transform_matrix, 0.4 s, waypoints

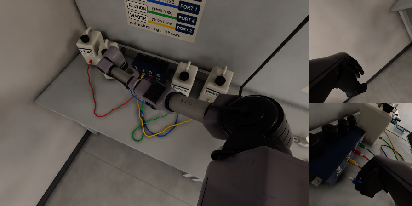R 535 -504 912, 29 -16 -94, -96 -1 -29, 8, tips 14 35 124, 21 58 125, 5 58 126, -12 43 55, -28 40 51. L 480 372 1050, 4 26 -97, -100 -3 -5, 23, tips 15 -28 124, 22 -66 125, 5 -66 125, -11 -40 67, -27 -38 59. Base. Head -66 62. Camera 186 -58 1621, 19 -43 -88, -91 -41 0
right matrix: -0.036 -0.958 0.286 0.535 -0.987 -0.011 -0.162 -0.504 0.158 -0.288 -0.945 0.912; gripper: 0.008; thumb: 0.014 0.035 0.124; index: 0.021 0.058 0.125; middle: 0.005 0.058 0.126; ring: -0.012 0.043 0.055; little: -0.028 0.040 0.051
left matrix: 0.045 -0.998 0.041 0.480 -0.966 -0.033 0.255 0.372 -0.253 -0.051 -0.966 1.050; gripper: 0.023; thumb: 0.015 -0.028 0.124; index: 0.022 -0.066 0.125; middle: 0.005 -0.066 0.125; ring: -0.011 -0.040 0.067; little: -0.027 -0.038 0.059
base: 0.000 0.000 0.000
head: -1.152 1.083

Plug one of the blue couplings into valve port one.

right matrix: -0.071 -0.958 0.279 0.535 -0.985 0.022 -0.172 -0.535 0.158 -0.287 -0.945 0.913; gripper: 0.000; thumb: 0.020 0.073 0.104; index: 0.020 0.039 0.117; middle: 0.005 0.039 0.115
left matrix: 0.048 -0.998 0.042 0.480 -0.967 -0.036 0.254 0.372 -0.252 -0.053 -0.966 1.049; index: 0.022 -0.067 0.125; ring: -0.011 -0.040 0.066
